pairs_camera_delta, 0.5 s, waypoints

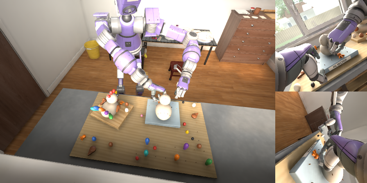R 144 66 879, 20 94 26, 98 -20 -4, 0, tips 18 40 106, 20 51 107, 7 44 71, -10 40 62. L 237 35 891, -29 86 41, 23 -36 91, 26, tips 17 -18 106, 16 -75 108, 6 -43 74, -10 -40 66. Base. Camera 728, 0 -70 -72

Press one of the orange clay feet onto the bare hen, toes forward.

R: position x=+0 y=+10 z=+10 thumb thumb_x=+1 thumb_y=+2 thumb_z=-1 index index_x=+0 index_y=-2 index_z=-1 middle middle_x=+0 middle_y=+0 middle_z=-2 ring ring_x=+0 ring_y=+1 ring_z=-1 | L: grip=+1 thumb thumb_x=+0 thumb_y=+1 thumb_z=+0 index index_x=+0 index_y=-1 index_z=+0 middle middle_x=+0 middle_y=+0 middle_z=+0 ring ring_x=+0 ring_y=+0 ring_z=-1
